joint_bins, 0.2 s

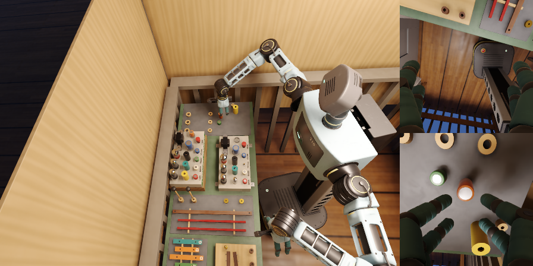R joints 44 91 -73 102 -96 62 -70, 362 -478 894, 0 0 -100, -12 -99 0, 34, tips 18 -25 131, 19 25 131, -19 25 131, -19 -25 131. L joints 103 85 -88 133 -79 100 -41, 340 299 1119, 0 0 -100, 0 -100 0, 112, tips 19 66 131, 19 -66 131, -19 -66 131, -19 66 131. Torso joints 781. Base. Camera 534 432 2176, 0 -53 -85, -97 19 -12

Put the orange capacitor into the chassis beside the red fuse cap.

126 125 126 126 126 124 129 80 128 128 128 128 128 128 128 128 128 128 128 128 128 128 128 128 128 128 128 255 128 128 128 128 128 128 128 128 128 128 128 128 128 128 128 128
